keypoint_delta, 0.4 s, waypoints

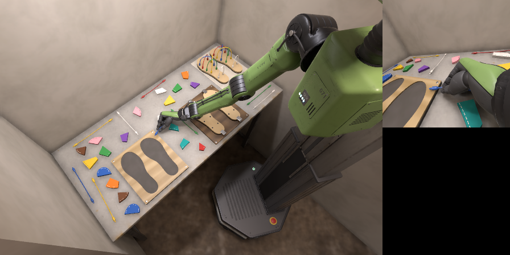R -155 1085 605, -53 67 -52, -73 -6 68, 0, tips 16 40 126, 17 54 126, 6 44 67, -10 42 59. Base. Camera 1105, 1 87 49, 100 -1 0

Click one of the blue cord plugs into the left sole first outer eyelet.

R502500501502501498496500504t500492499i499508499m500500506r500498507 B500500500
